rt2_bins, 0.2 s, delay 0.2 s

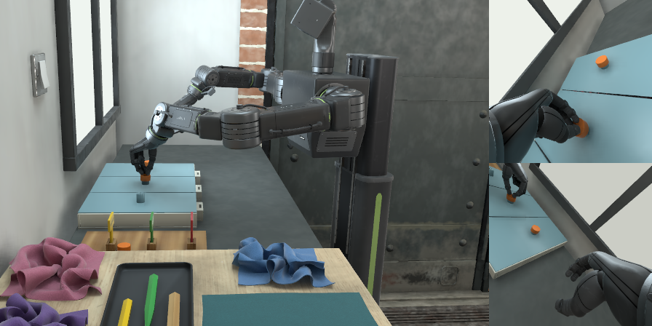R 409 -399 153, 0 1 -100, 99 10 0, 39, tips 13 13 104, 20 65 105, 6 66 105, -9 34 55, -18 33 50. L 568 -61 83, 0 0 -100, -72 70 0, 2, tips 13 -31 104, 19 -46 105, 5 -46 105, -8 -33 56, -18 -33 50. Base. Camera 695 1467 501, -26 -93 -25, -96 26 3

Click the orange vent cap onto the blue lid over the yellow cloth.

0 128 128 128 128 128 128 130 128 128 128 128 128 128 128 128 128 128 128 128 128 128 128 128 127 131 128 128 128 249 128 128 128 128 128 128 128 128 128 128 128 128 128 128 128 128 128 128
